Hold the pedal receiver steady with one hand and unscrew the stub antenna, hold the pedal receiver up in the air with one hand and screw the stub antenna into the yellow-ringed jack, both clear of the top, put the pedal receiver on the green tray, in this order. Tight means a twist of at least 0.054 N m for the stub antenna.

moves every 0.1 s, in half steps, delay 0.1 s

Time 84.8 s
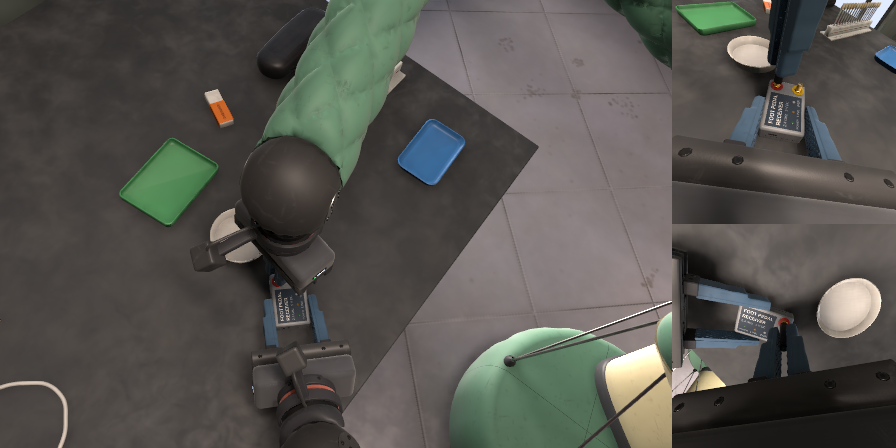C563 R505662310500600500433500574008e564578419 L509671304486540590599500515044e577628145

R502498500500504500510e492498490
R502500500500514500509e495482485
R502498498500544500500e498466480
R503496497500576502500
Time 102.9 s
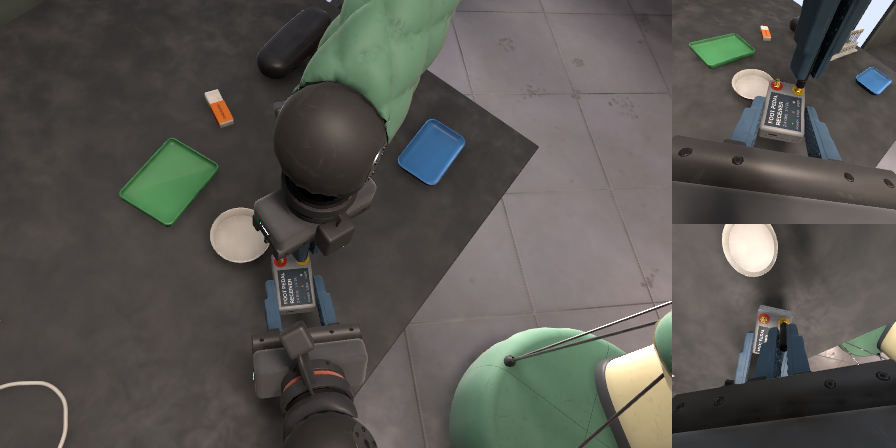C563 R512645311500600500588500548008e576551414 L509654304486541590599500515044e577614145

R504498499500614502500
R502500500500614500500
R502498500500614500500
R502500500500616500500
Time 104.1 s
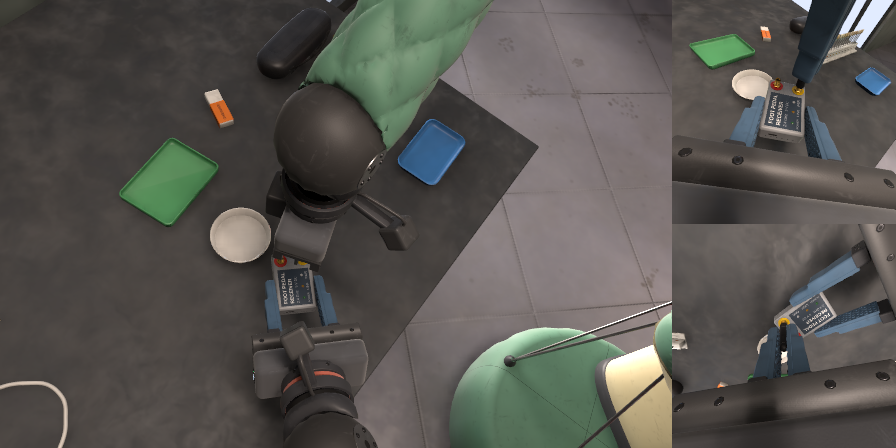C563 R512645311500600499462500408008e586526393 L509654304486541590599500515044e577614145

R504496499500616502500e484508493
R504494499500616502500e486508493
R502494500500618500500e484508493
R502494500500608500500e484510491
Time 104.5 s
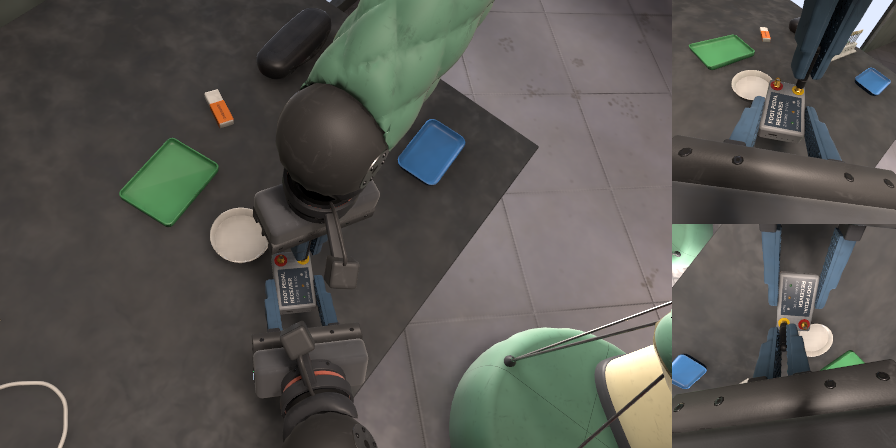C563 R512645311500600500406500466008e586525393 L510653304486541590599500515044e577615145

R502494500500568500500
R502494500500526500500
hold
hold
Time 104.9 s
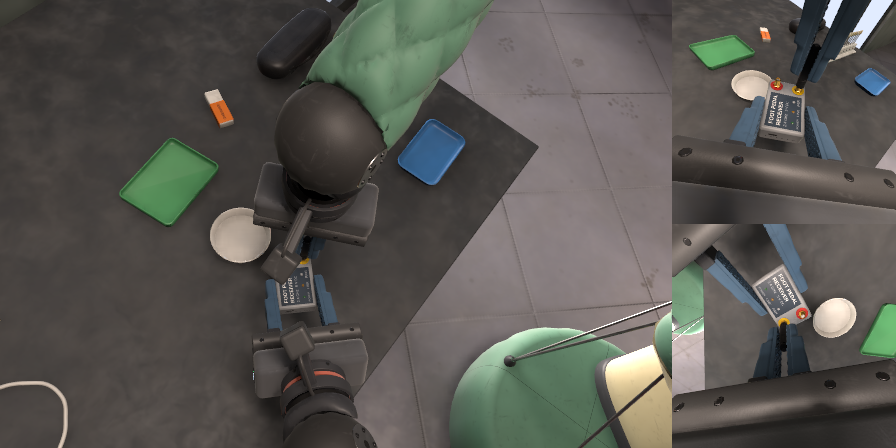C563 R512645312500600500401500516008e586525393 L509653304486540590599500515044e577615145

R502498498500496502510e477522507
R502502498500488502509e471540527
R502502500498460500500e465560545
R502500500498430500500
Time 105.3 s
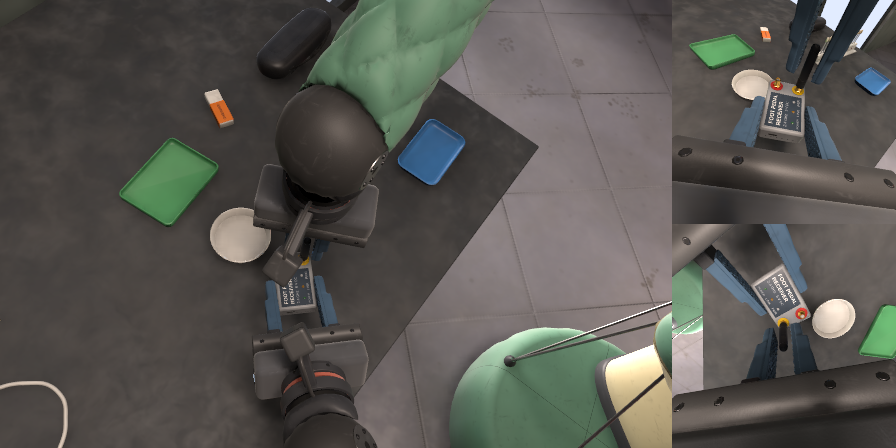C563 R512645311500600500401500513018e585528396 L510653304486541590599500515044e577615144

R502496500500410500500
R503496497500398502500
R503496497500392502500e460584550
R504496499500392502500e458592550
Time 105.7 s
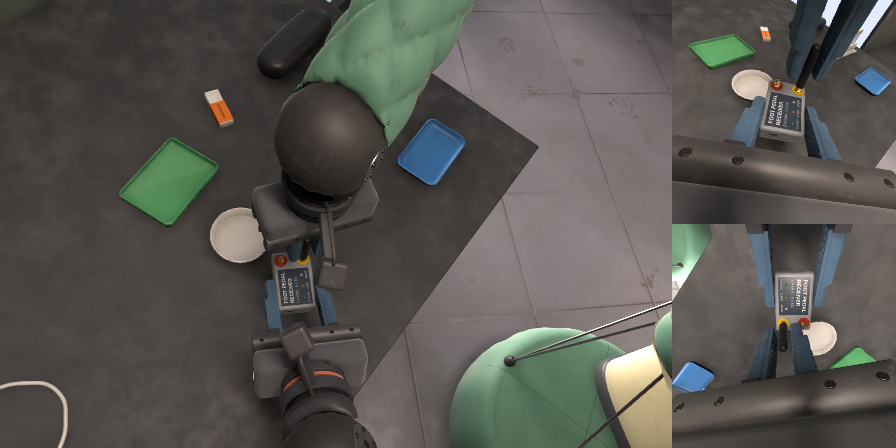C563 R512645311500600499410499456017e581538406 L509653304486541590599500515044e577615144

R502498502500392500500
R502498498502390500500e471554517
R503496495502392502500
R503498497500388502500
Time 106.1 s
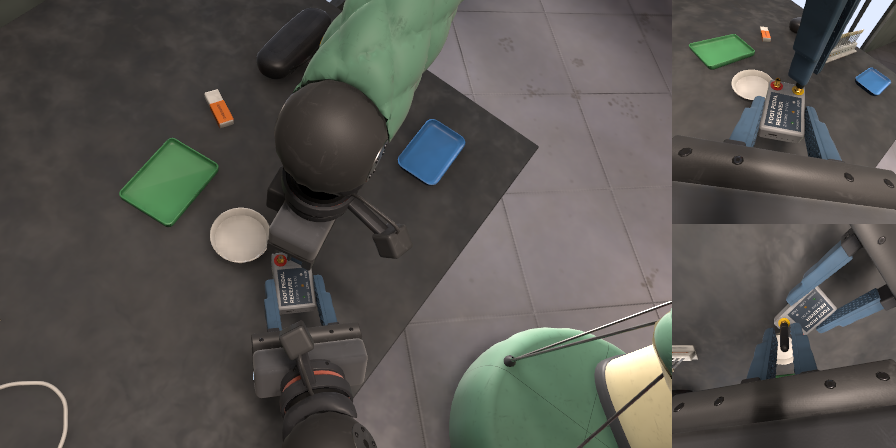C563 R512645312500600499467499405017e576553415 L509654305486541590599500515044e577615144

R504496499500392500500
R502498500500392500500e482524500
R502496500500394500500
R502496498500394502500
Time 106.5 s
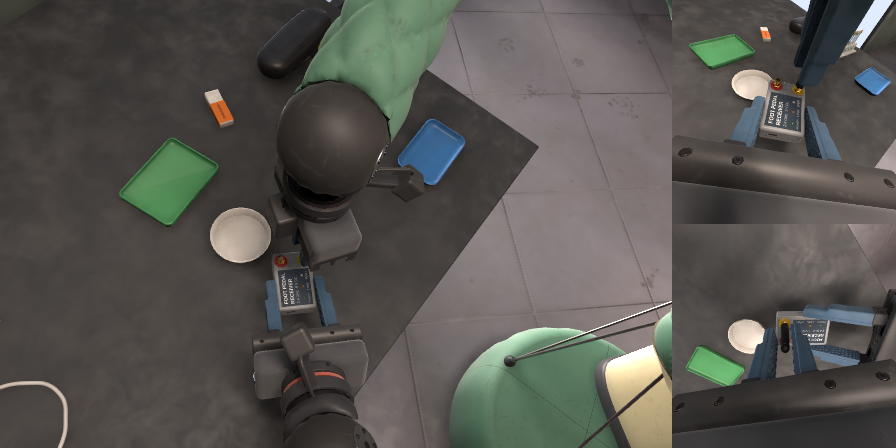C563 R512645312500600499544499410017e574559418 L510653304486541590599500515044e577615144

R502496498500390502500e480536504
R502498500502388502500
R502498500502390502500
R503496497500390500500e482532502
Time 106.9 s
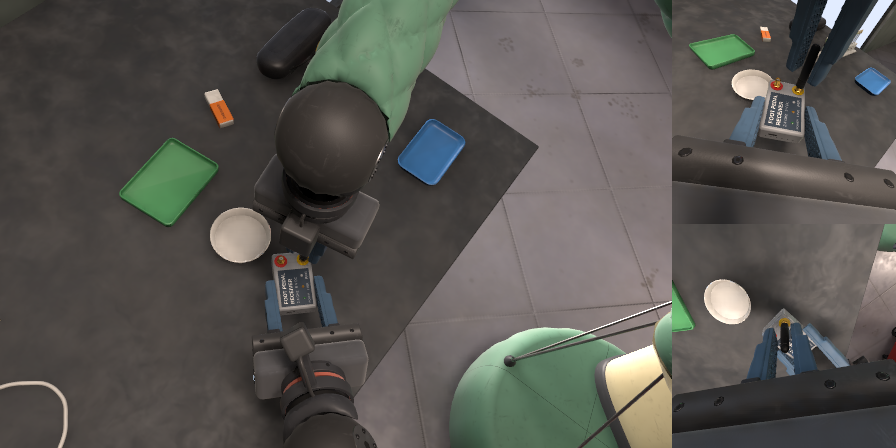C563 R512645312500600499594500467017e573564420 L509654304486541590599500515044e577615144

R503496497500392500500
R502498500500390502500e482534502
R502498500500388502500
R504498499500390500500e484530499
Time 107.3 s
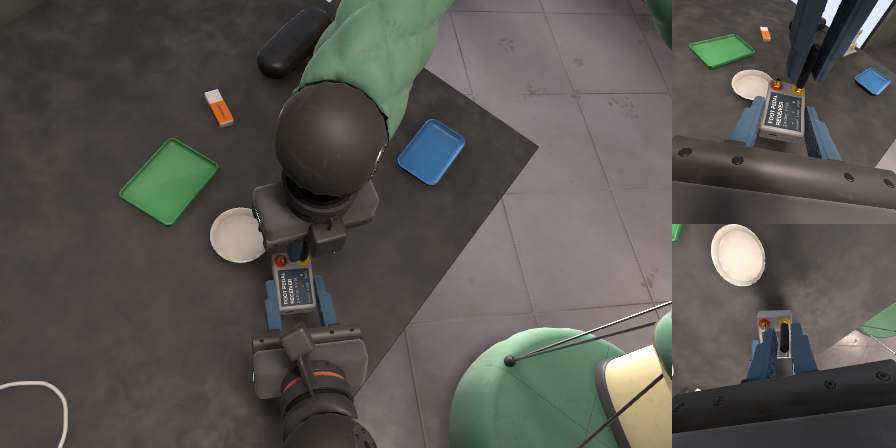C563 R512645311500600499590501543017e571570422 L509653304486541590599500515044e577615144

R503496497500392502500
R502496500500390502500e485526499
R502496500500392502500
R502496500500394502500
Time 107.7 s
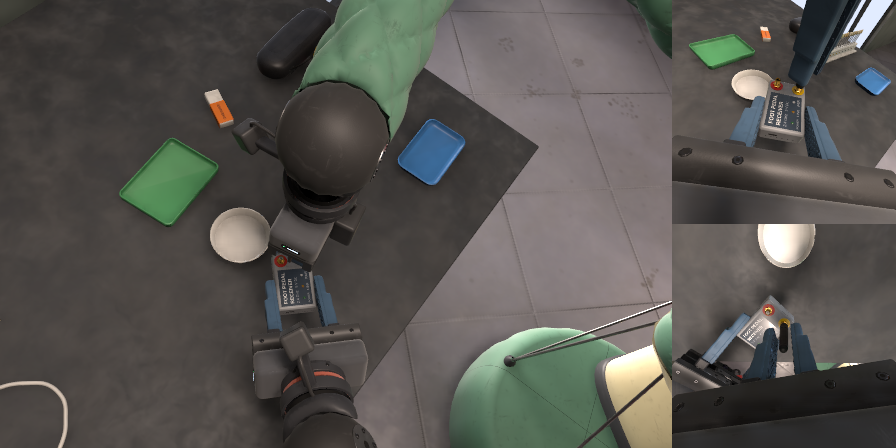C563 R512645311500600499532501595017e570574423 L510653304486541590599500515044e577615144

R503498497502396502500
R503496497502396500500e490502490
R502496498500408500500
R502496500500444500500
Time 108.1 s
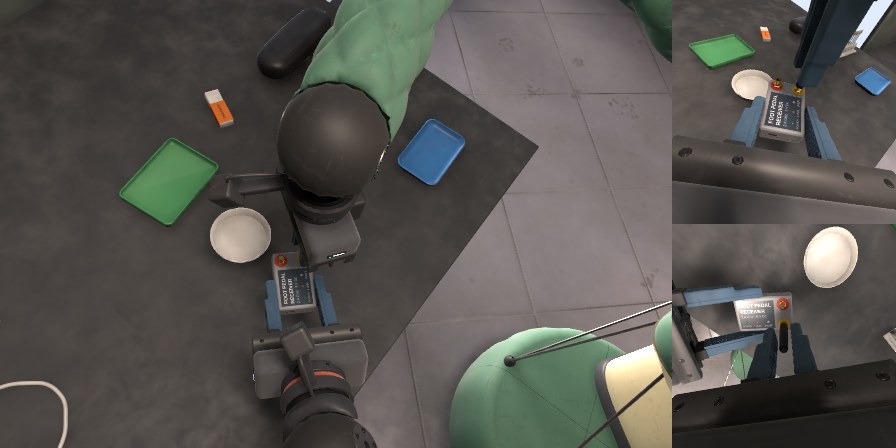C563 R512646311500600500458500591017e569576424 L510654304486541590599500515044e577615144

hold
hold
R503494497500508500483e496488489
R503494497500518500500e499472484
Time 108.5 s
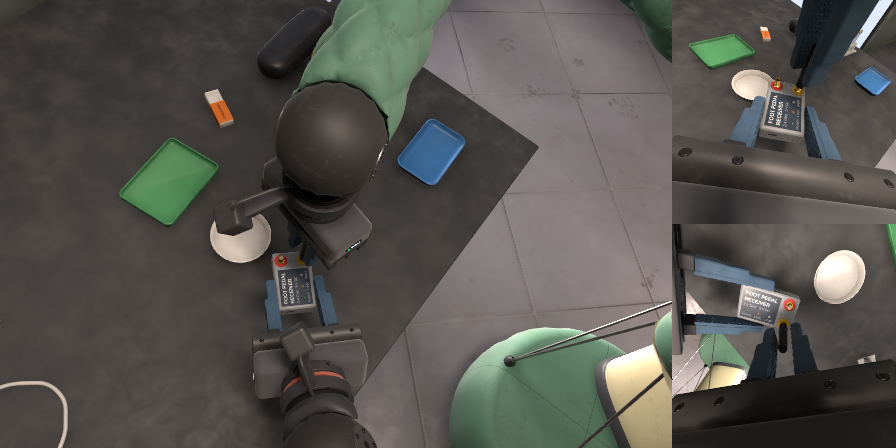C563 R512646312500600500437500578017e569576424 L510653304486541590599500515044e577615144

R503494497500544500500e502464481
R502496498500570500500
R502496498500588500500
R502496500500600500500
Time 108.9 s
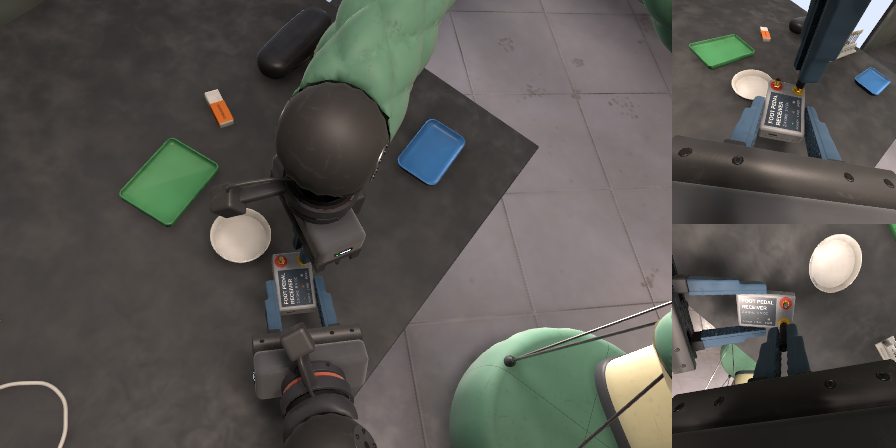C563 R512645311500600500463500593008e571569422 L510654304486541590599500515044e577615144

R502496500500606500500e497480484
R504496499500610500500
R502496498500610500500
R503496497500608500500e498476480
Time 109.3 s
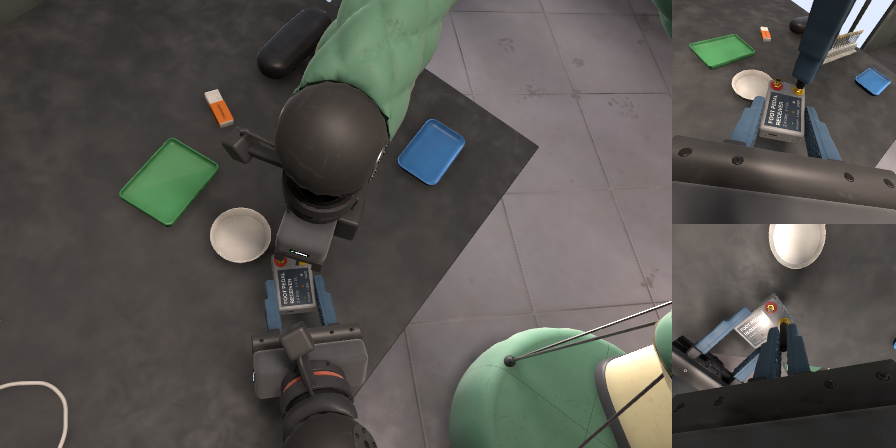C563 R512645311500600500536500593008e573564420 L509653304486541590599500515044e577615144

R502496498500608500500
R502496500500606500500e495490485
R502496500500604500500
R502498500498604500500e496486482
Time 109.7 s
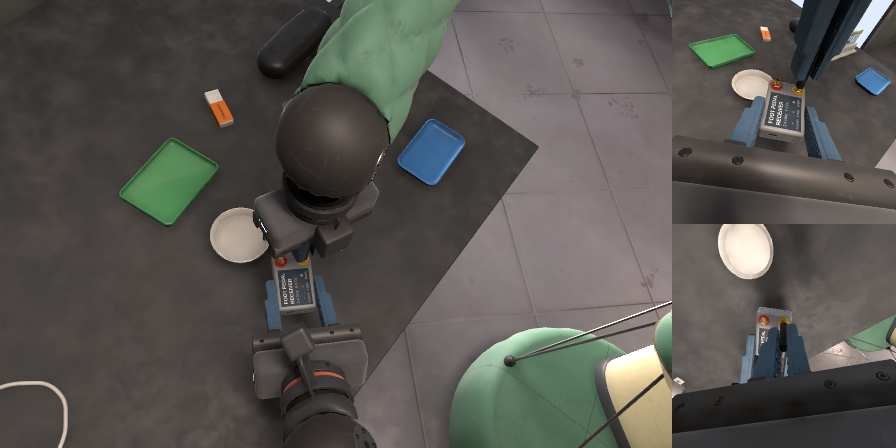C563 R512645311500600500591500541008e574558417 L509653304486541590599500515044e577615144

R502496498500608500500
R503496497500610500500
R503494497500608500500e500470473
R504496499498608500500
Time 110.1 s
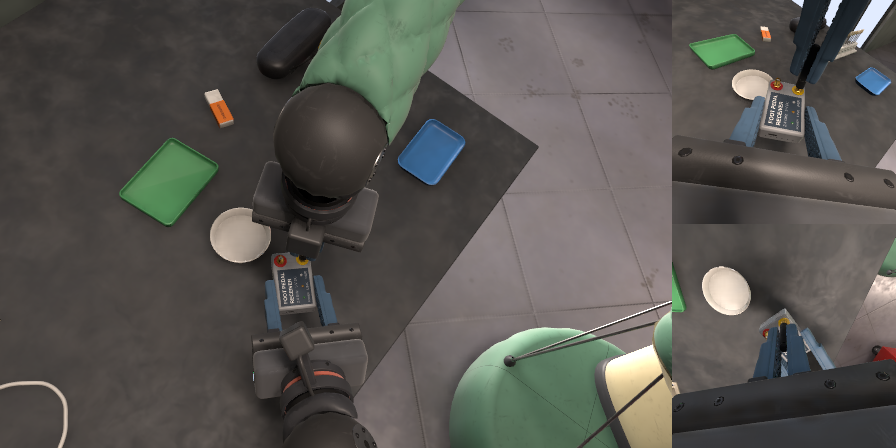C563 R512645311500600500594500467008e576552414 L509654304486541590599500515044e577615144

R502496500498610500500
R502496500500606500500
R502496498500610500500
R503496497500610500500
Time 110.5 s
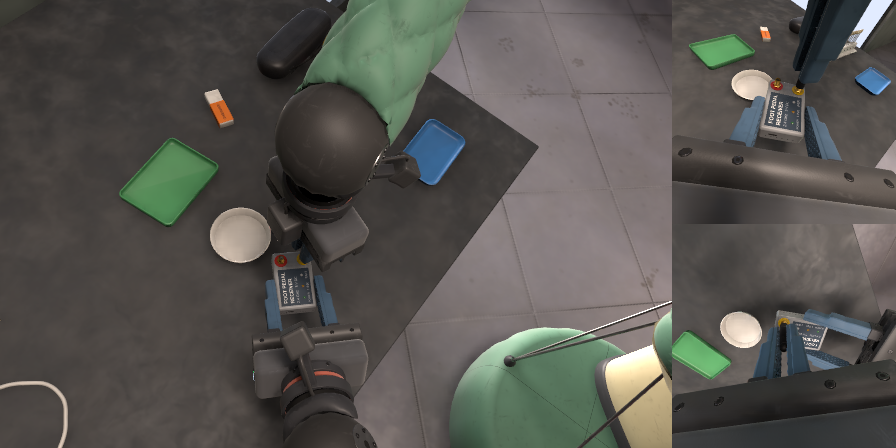C563 R512645311500600500544500410008e579544409 L510653304486541590599500515044e577615144

R503496497500608500500
R504496499500606500500
R502496500500608500500e501466457
R502496500500602500500e493488477
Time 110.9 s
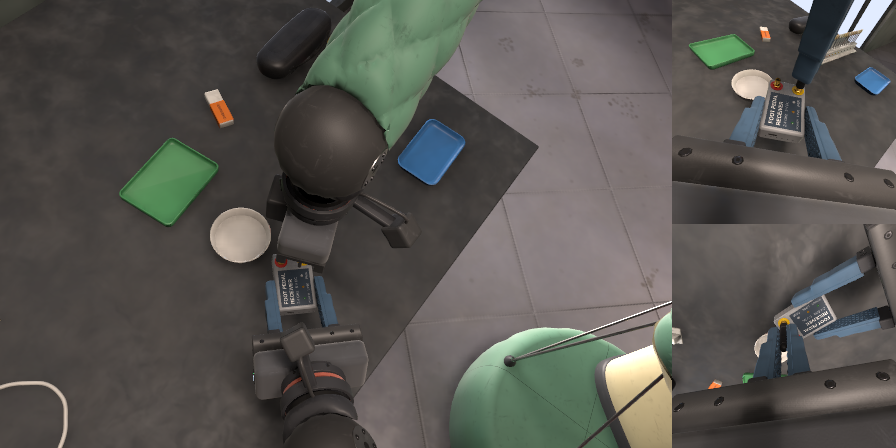C563 R512645311500600500468500405008e583533401 L510653304486541590599500515044e577615144

R502496500500600500500e487502488
R502498500500600500500e483512498
R502496498500598500500e486506491
R503496497500600500500e488506490
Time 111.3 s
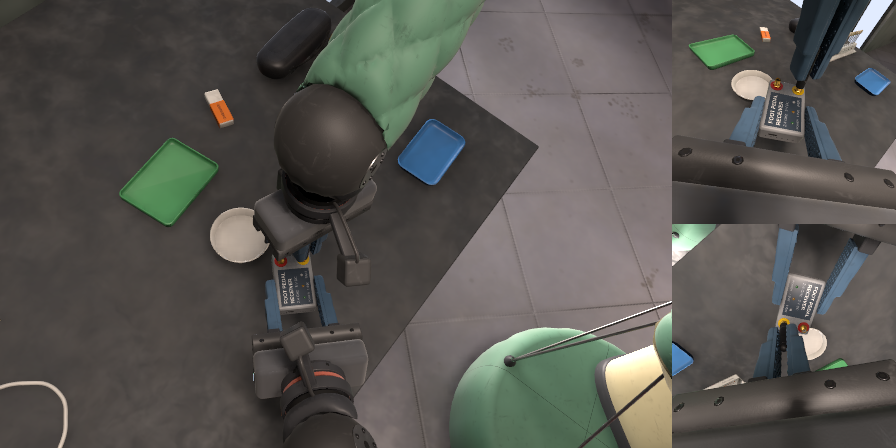C563 R512645311500600500413500451008e584531399 L510653304486541590599500515044e577615144

R503496497500596502500
R503496497500568502500
R503494497500530500500
R502496500
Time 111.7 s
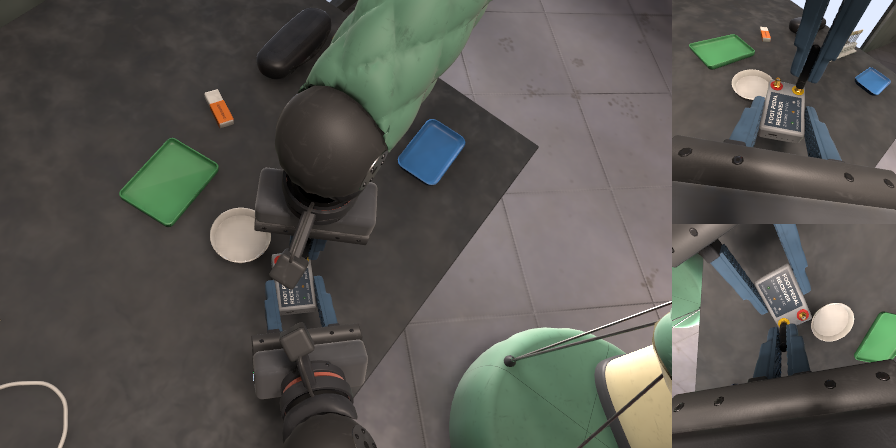C563 R512645311500600500401500512008e585527395 L510653304486541590599500515044e577615144

hold
hold
hold
hold
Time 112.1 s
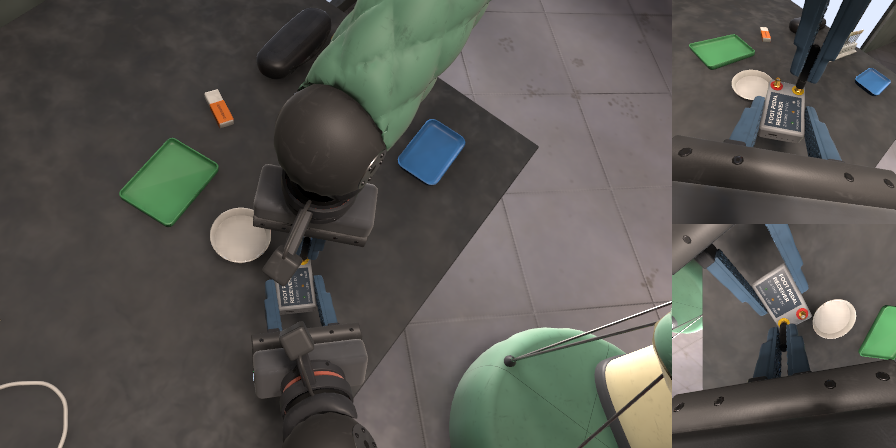C563 R512645312500600500401500514008e585527395 L509654304486541590599500515044e577615145

R503496495
R503496497
hold
hold
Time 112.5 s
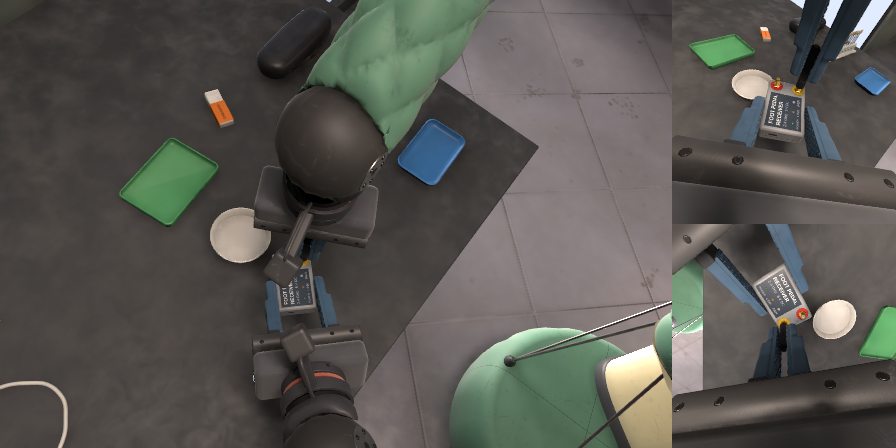C563 R512645311500600500401500514008e585527395 L510653304486541590599500515044e577615144

R503496497500496500510e477522509
R503496497500488500509e471540527
R502498500500458500500e466558542
R502498500500428500500
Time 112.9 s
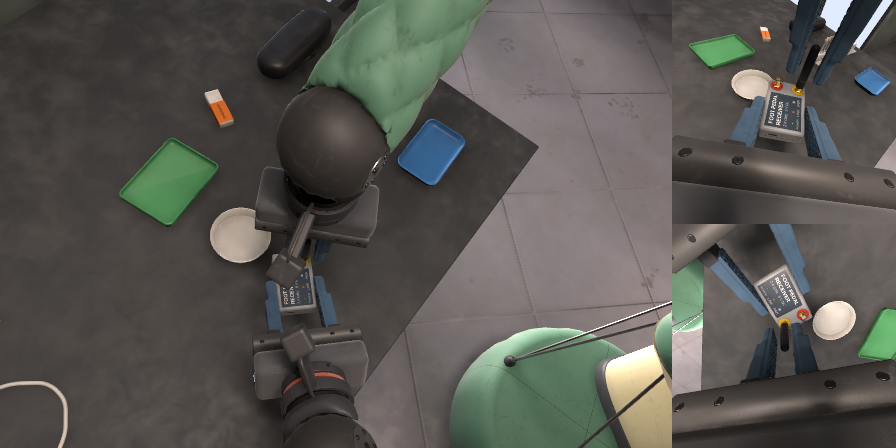C563 R512645311500600500401500511018e584530398 L510653304486541590599500515044e577615144

R502496500500410500500
R503496497500404500500
R503496497500398502500e475540518
R502498498500394502500
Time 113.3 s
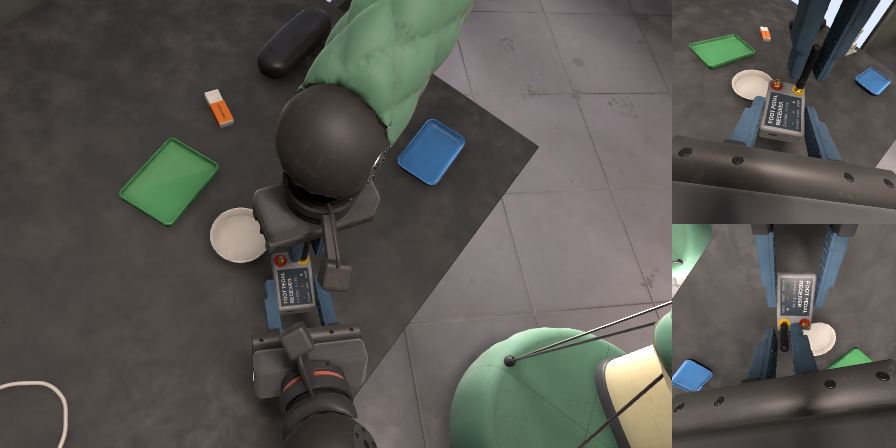C563 R512645311500600500411500454017e580540407 L509654304486541590599500515044e577615144

R502496498500392500500
R502498500500390500500
R502498500500392500500
R504498499500388500500
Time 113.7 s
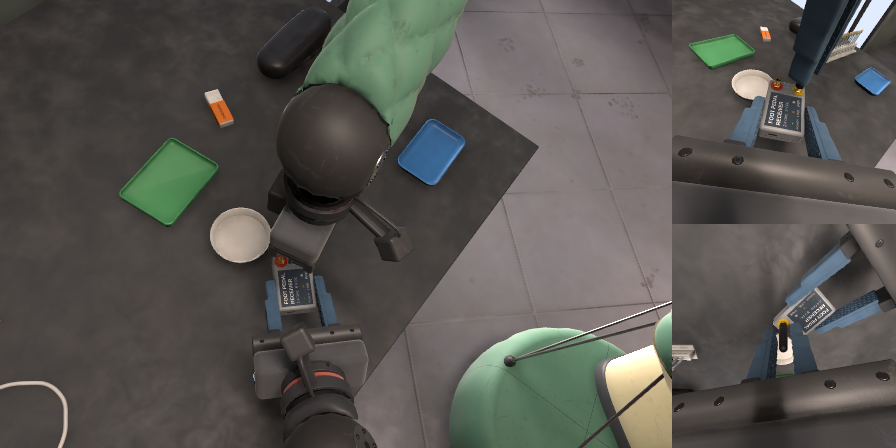C563 R512645311500600500468499405017e578548412 L510654304486541590599500515044e577615144

R503496497500392500500e474546512
R502496498500392502500
R502496500500390502500
R504496499502390502500e479538507
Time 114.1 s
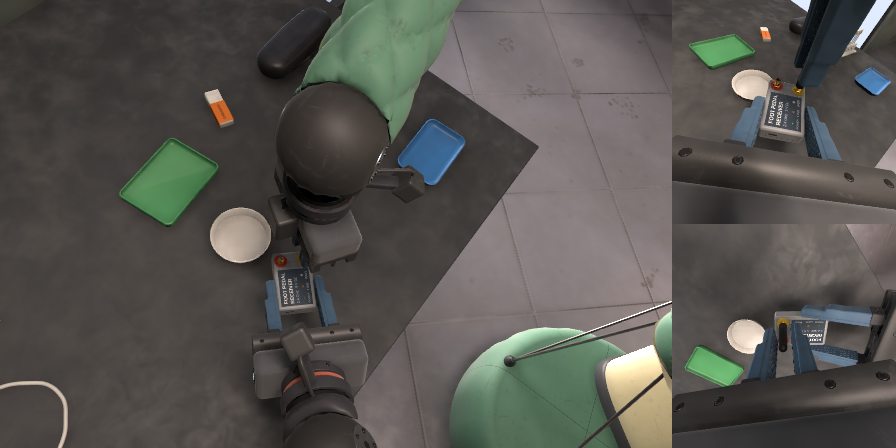C563 R512645311500600499545499411017e575556417 L510653304486541590599500515044e577615144

R504498499502390502500
R502498498500390500500
R502496500500390500500e480536504
R502496500500390500500
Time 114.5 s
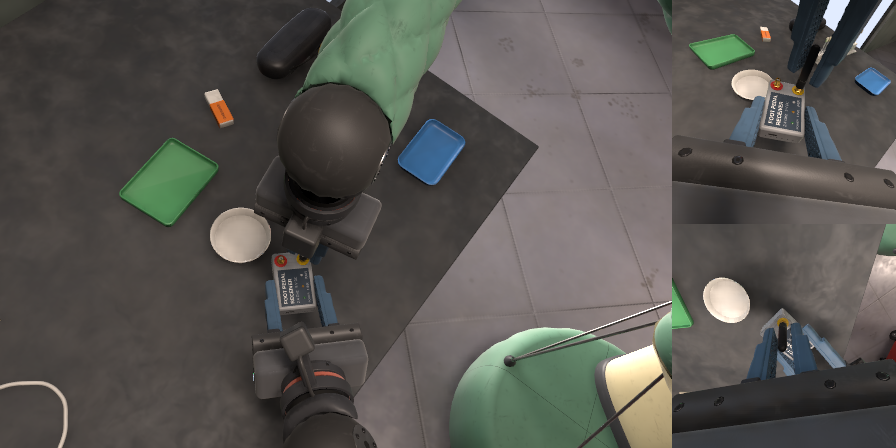C563 R512645311500600500595500469017e573563419 L510653304486541590599500515044e577615144

R504498499500390502500
R502496498500390502500e482532500
R503498497502390502500
R502498500502392500500
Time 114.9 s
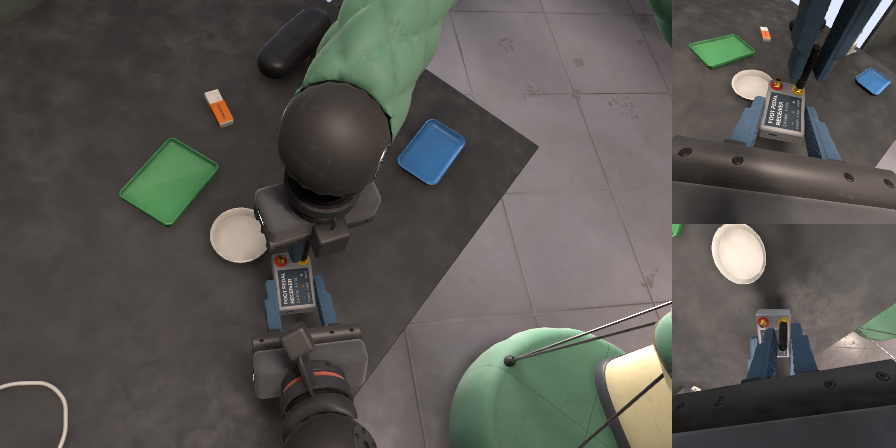C563 R512645311499600499589501546017e571569422 L510653304486541590599500515044e577615144

R503496497500390500500e484530499
R502496500500390500500
R502498500500390502500
R502496498500388502500e485526499
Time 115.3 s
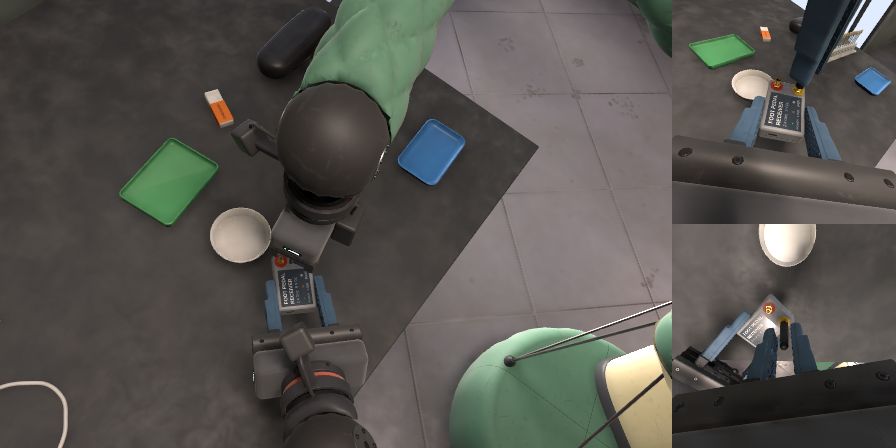C563 R512645311500600500531500595017e570574423 L510654304486541590599500515044e577615144

R503496497500390500500
R504498499500392500500e490512494
R502496500500410500500
R504496499500450500500
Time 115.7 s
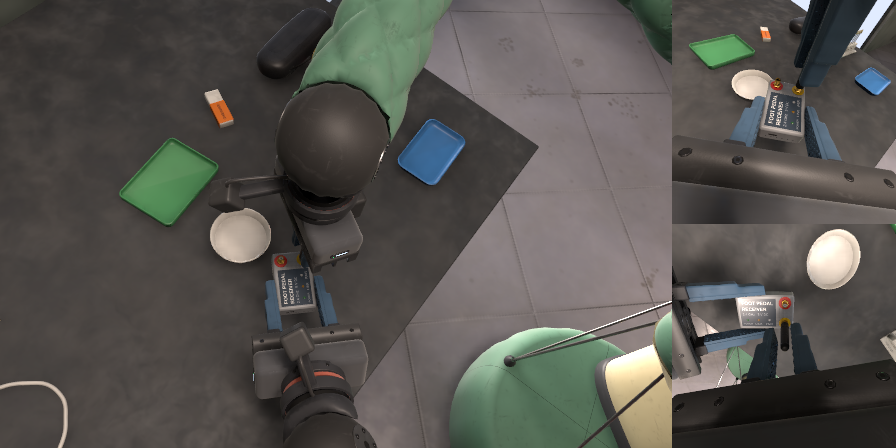C563 R512645311500600500454500589017e569577424 L509654304486541590599500515044e577615144

hold
hold
hold
hold
R502496498500506502483
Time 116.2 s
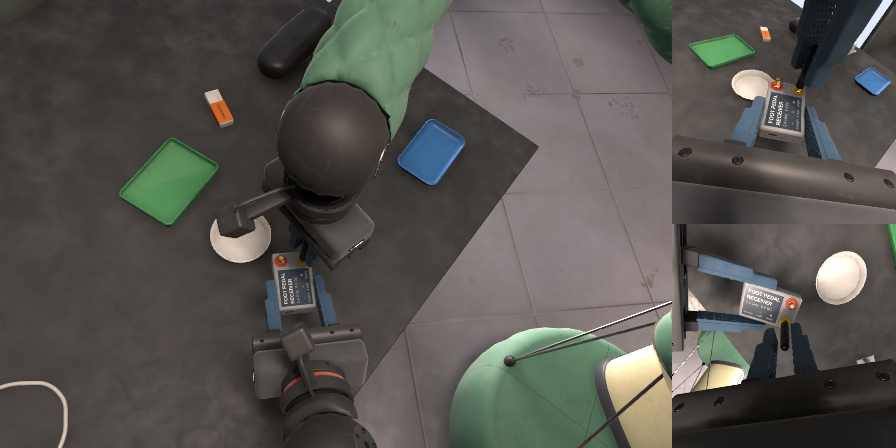C563 R512645311500600499436500576017e569577424 L510653304486541590599500515044e577615144

R500496498500518502500e497478486
R502496498500544500500e500462480
R502496500500570500500
R504498499500590500500
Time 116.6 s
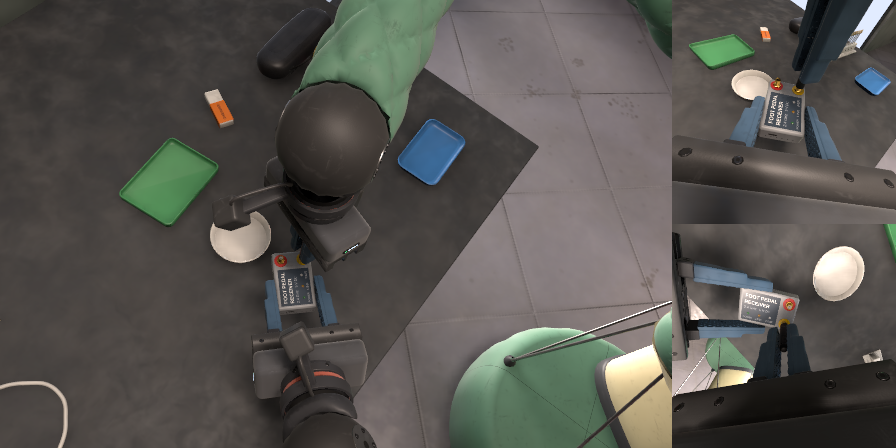C563 R512645311500600499448500585008e570572423 L510653304486541590599500515044e577615144

R502496500500600500500e497482484
R502496498500606500500
R502496498500612500500
R503496497500612500500e496478482
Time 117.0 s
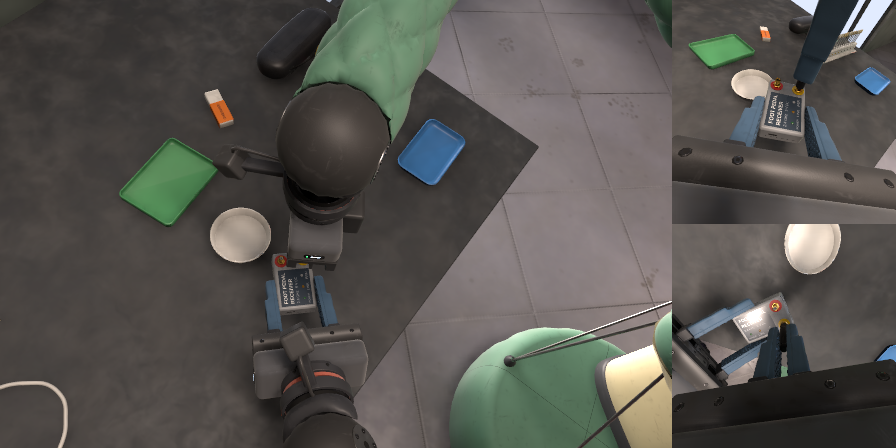C563 R512645311499600500514500599008e572567421 L510654304486541590599500515044e577615144

R503496497500610500500
R504498499498608500500
R502496498498608500500
R502496498498608500500e495488485
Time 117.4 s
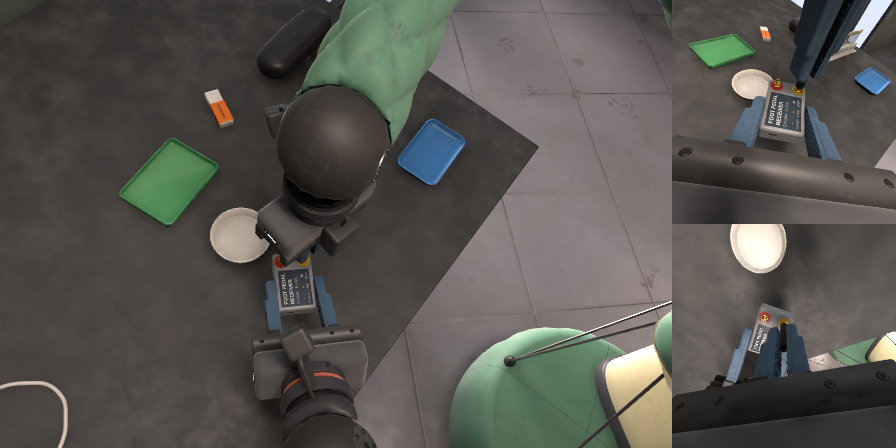C563 R512645311499600500580500560008e573561418 L510654304486541590599500515044e577615144

R502496498498608500500e493496487
R503498497498606500500
R502496498498608500500
R503494497498608500500e499472476
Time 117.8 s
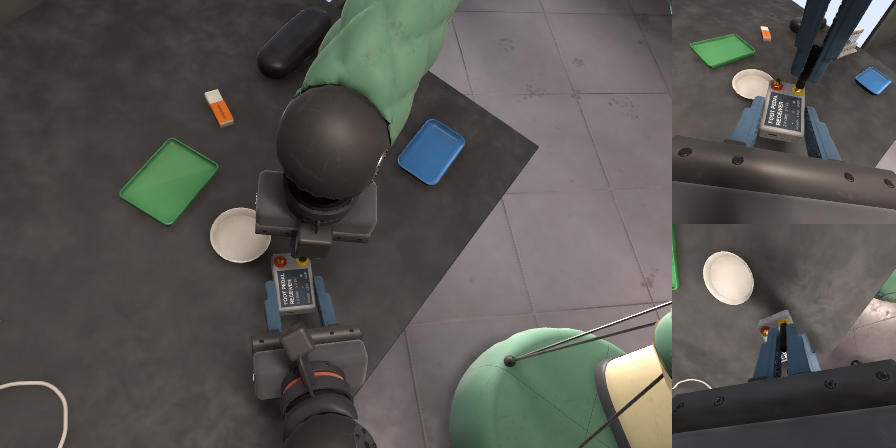C563 R512646311500600500599501488008e575557416 L509654304486541590599500515044e577615144

R503496497498608500500
R502496498498608500500
R502496498498608500500
R502496498500608502500
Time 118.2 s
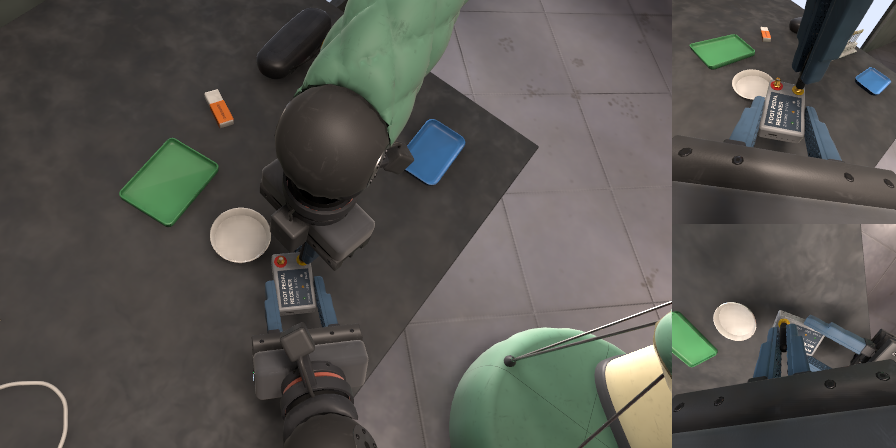C563 R512645311500600500561500421008e577549412 L509654304486541590599500515044e577615144

R502496498500610502500e502464463
R502496498498610502500
R502498500498610500500
R502496500498608502500
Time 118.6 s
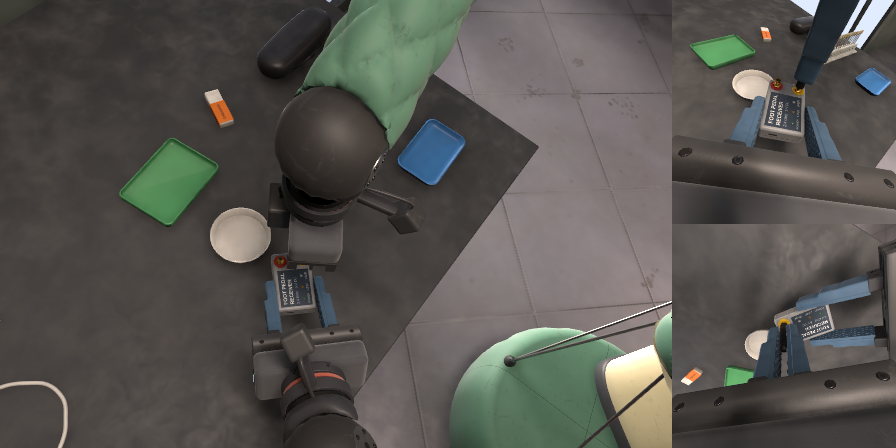C563 R512645311500600500488500401008e580540406 L509654304486541590599500515044e577615144

R502496498500604502500
R502496498500600500500e499472457
R502496498500598500500e488500484
R502498500500598502500e482516502
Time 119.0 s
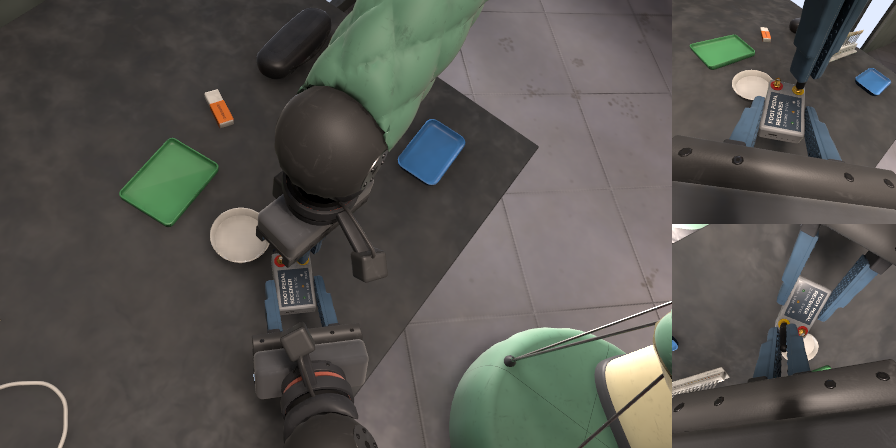C563 R512645311500600500423500436008e584530398 L509653304486540590599500515044e577615144

R502498500500600502500e484508493
R502498500500598500500
R503496497500568500500
R503494497500530502500
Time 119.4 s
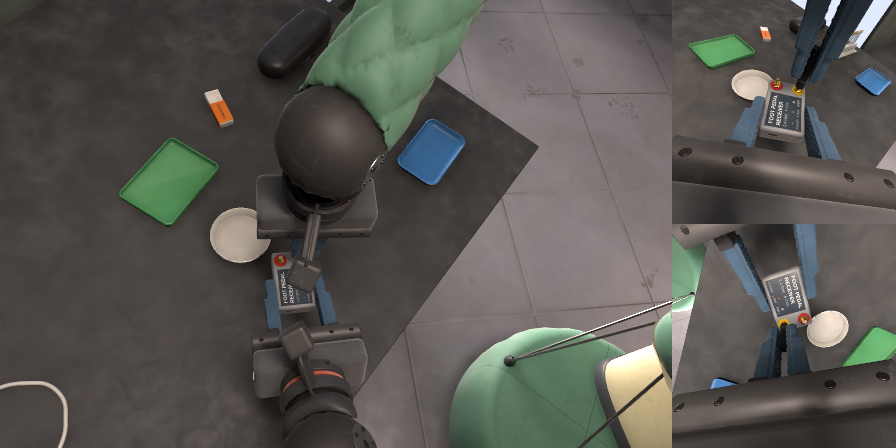C563 R512646311500600500400500500008e584529397 L509654305486541590599500515044e577615144

hold
R500498500500500500500
R500498500500500500510
R502496498500498500509e482516500
